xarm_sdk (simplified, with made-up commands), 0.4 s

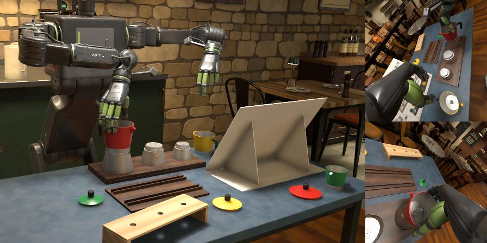R 482 -113 168, 0 1 -100, 64 -76 -1, 96, tips 15 -13 123, 21 100 125, 3 98 125, -13 93 122, -28 95 107. L 470 252 251, -1 0 -100, -64 77 1, 44, tips 16 -17 124, 23 -76 125, 6 -76 125, -10 -40 66, -21 -39 60. Base. Camera 1705 -847 567, -75 61 -26, 62 78 6
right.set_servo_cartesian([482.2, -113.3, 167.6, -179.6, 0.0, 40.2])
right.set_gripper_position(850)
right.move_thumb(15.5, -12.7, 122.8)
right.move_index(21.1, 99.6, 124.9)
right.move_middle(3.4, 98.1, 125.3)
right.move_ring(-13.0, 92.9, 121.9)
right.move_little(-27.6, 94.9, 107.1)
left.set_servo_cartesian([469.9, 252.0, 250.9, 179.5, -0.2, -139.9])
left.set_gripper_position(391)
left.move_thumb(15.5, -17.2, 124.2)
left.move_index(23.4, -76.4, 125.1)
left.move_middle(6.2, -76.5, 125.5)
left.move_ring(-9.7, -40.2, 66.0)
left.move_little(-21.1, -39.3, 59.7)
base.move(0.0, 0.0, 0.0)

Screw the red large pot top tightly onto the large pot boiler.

right.set_servo_cartesian([481.8, -113.7, 192.8, -180.2, 0.0, 65.9])
right.set_gripper_position(846)
right.move_thumb(14.6, -22.7, 117.1)
right.move_index(21.3, 114.7, 119.3)
right.move_middle(3.5, 114.4, 121.4)
right.move_ring(-12.9, 113.3, 117.9)
right.move_little(-27.4, 107.7, 100.1)
left.set_servo_cartesian([469.7, 252.0, 251.7, 179.5, -0.2, -139.9])
left.set_gripper_position(396)
left.move_thumb(15.1, -16.7, 124.4)
left.move_index(23.3, -76.5, 125.1)
left.move_middle(6.2, -76.7, 125.5)
left.move_ring(-9.7, -40.1, 66.1)
left.move_little(-20.6, -39.3, 59.2)
base.move(-0.1, 0.0, 0.0)
